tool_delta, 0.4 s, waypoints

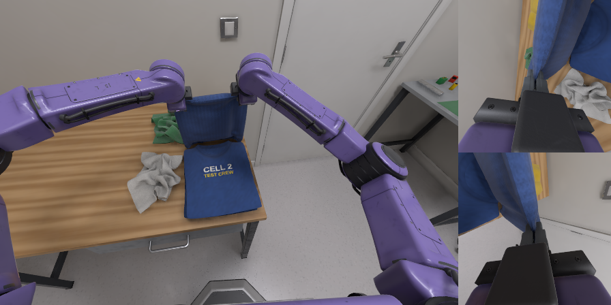R 41 370 570, -11 72 69, -11 -70 71, 8. L -165 372 538, -11 72 68, 12 69 -71, 8. Base. Head -3 50. Camera 1492, 0 77 64, 100 0 0

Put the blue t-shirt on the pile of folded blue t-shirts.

R500487492502500500497 L500513493499500500497 B500500500
